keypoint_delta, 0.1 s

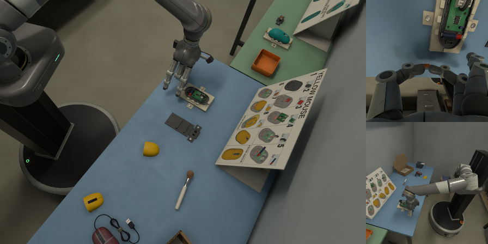R 73 823 623, -7 99 -8, -46 -11 -88, 7, tips 0 -17 158, 30 101 173, 0 13 160, -30 100 174. Camera 861, 8 90 43, 100 -9 0

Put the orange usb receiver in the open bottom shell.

R475498497556490449562489462t500505497i500496502m500493496r500497502
